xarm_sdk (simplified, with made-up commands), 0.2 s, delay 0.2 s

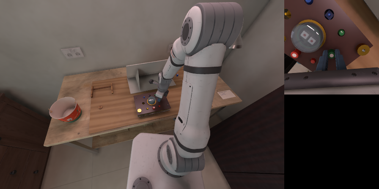R 439 59 887, 0 0 -100, 92 -40 0, 16. Base. Head 5 54. Camera -3 156 1543, 58 5 -81, 8 -100 0
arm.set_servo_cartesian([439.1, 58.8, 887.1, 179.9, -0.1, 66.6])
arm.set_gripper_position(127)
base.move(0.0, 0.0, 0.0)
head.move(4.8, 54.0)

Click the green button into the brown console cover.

arm.set_servo_cartesian([439.3, 58.8, 888.9, 179.9, -0.1, 66.6])
arm.set_gripper_position(259)
base.move(-0.2, 0.1, 0.0)
head.move(4.7, 54.0)
